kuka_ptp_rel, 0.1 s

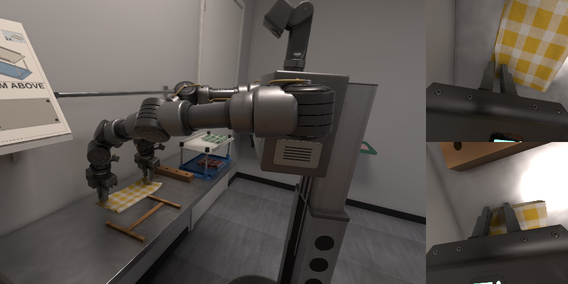R joints 90 -2 -128 62 -71 5 86, 604 -157 31, 8 -31 -95, -94 29 -17, 26. L joints 83 -9 -132 28 -46 31 38, 699 51 24, 12 -18 -97, -94 29 -18, 13. Torso joints 754. Base. Camera 216 726 487, 10 -96 -28, -99 -12 7

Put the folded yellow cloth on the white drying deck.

R: PTP_REL {A1 -0.07, A2 -0.18, A3 -0.13, A4 -0.67, A5 0.04, A6 0.27, A7 -0.43}
R: GRIP(32.1)
L: PTP_REL {A1 -0.20, A2 -0.53, A3 -0.89, A4 -1.14, A5 0.29, A6 1.05, A7 0.19}
L: GRIP(16.7)
